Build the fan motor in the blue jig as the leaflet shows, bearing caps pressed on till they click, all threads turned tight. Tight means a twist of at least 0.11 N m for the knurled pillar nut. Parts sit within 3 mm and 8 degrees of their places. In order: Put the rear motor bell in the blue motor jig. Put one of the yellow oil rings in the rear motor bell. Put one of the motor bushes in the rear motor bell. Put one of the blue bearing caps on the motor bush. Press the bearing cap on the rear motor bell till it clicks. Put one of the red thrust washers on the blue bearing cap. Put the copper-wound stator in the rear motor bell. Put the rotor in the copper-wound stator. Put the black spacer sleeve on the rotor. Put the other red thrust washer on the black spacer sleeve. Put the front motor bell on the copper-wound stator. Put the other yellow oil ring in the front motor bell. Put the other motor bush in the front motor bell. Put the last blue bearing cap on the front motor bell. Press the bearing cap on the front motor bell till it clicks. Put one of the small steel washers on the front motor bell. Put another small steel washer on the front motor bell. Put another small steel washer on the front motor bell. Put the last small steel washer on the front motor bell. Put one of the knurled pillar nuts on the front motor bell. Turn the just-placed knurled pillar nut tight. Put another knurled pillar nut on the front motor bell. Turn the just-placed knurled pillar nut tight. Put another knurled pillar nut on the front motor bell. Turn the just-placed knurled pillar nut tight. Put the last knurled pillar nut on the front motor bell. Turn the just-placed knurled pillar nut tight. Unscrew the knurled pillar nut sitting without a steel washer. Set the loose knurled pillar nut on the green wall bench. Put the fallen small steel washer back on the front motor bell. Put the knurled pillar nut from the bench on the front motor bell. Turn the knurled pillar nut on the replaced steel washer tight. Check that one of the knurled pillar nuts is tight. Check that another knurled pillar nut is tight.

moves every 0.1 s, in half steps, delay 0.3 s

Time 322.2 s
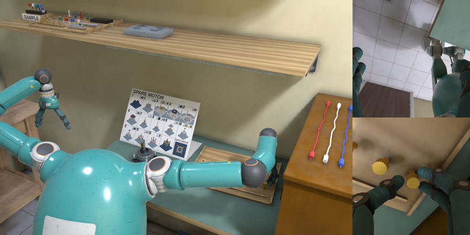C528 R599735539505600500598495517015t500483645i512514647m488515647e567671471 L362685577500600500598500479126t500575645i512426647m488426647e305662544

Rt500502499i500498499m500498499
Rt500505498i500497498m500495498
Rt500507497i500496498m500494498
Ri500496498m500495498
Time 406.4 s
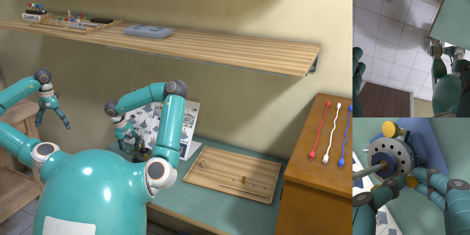C528 R453714568529595508425528440008t500485646i512509645m488511646e502630547 L362685577500600500598500479126t500575645i512426647m488426647e305662544

R499500501485452495500t500499500i500501500m500501500e523550538
R499500501472410490500t500498500i500502500m500502500
R500502503467390489500t500497500i500503500m500503500
R499502501464386489500t500497500i500503500m500505500
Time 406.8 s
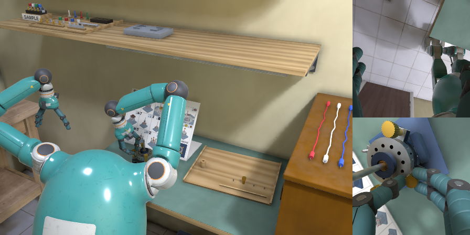C528 R453714568529595508435526429010t500484646i512510645m488511646e505635551 L362685577500600500598500479126t500575645i512426647m488426647e305663544

R499502501465390488500t500494500i500507500m500509500e506528519
R497500500467392489500i500508500e502518511
R499500499465390491500i500506501
R499502499464388489500
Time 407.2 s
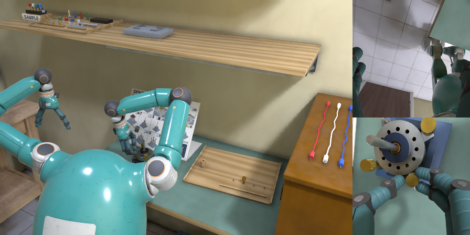C528 R452714568529595508512505401019t500480646i512516646m488517646e508643556 L362685577500600500598500479126t500575645i512426647m488426647e305662544

R499502499465386488500
R499502499465388488500e499526514
R500500497464388489500
R500500497464386489500e502514506
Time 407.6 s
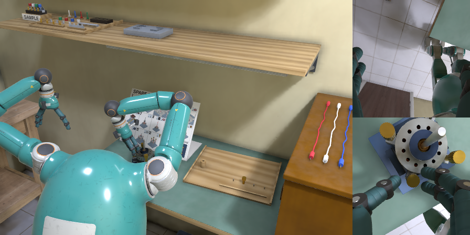C528 R452714568529595509580480444028t500477646i512522647m488522646e508649560 L362685577500600500598500479126t500575645i512426647m488426647e305663544

R500500497464386489500e500500500
R500500497464386489500t500504500i500497500m500498501
R501500499464388489500t500506500i500495500m500496501e500500500
R501502499464388489500t500506500i500495500m500496500
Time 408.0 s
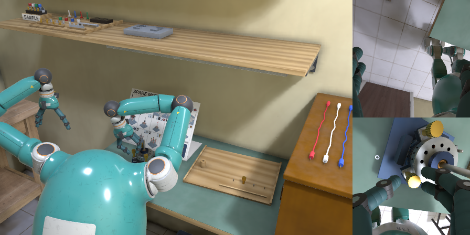C528 R452714568529595508593470518028t500477646i512522647m488522646e509652561 L362685577500600500598500479126t500575645i512426647m488426647e305663544

R501498499465388491500t500506500i500495500m500494500e500502500
R503500500464388489500t500506500i500495500m500494500e501498499
R503498500464386489500t500506500i500495500m500495500e503502500
R503500500467392489500t500501500i500495500m500494500e501498499
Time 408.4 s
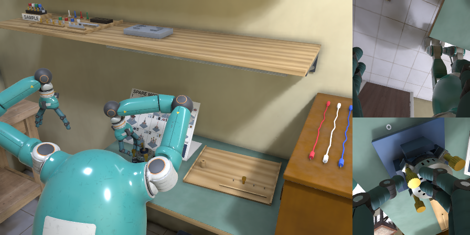C528 R452714567529595508534482592017t500484646i512516647m488518647e509654562 L362685577500600500598500479126t500575645i512426647m488426647e305663544

R501500501478430493500t500500499i500495500m500499500
R500500500493478498500t500506498i500497499m500497499
R500502500511538504500t500511496i500495498m500496498
R499500499528586507500t500511496i500495497m500495497
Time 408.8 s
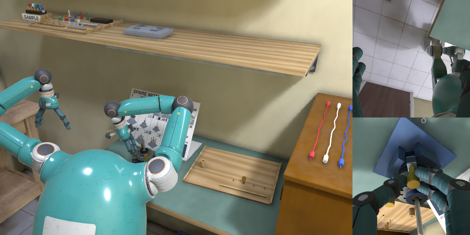C528 R453714567530595508464503593011t500485646i512513647m488513647e509653561 L362685577500600500598500479126t500575645i512426647m488426647e305662544

R497500500535608509500m500494497
R499500501536612511500
R498500504536612511500t500508497e497470484
R498500504538614512500t500509497i500493497m500492497
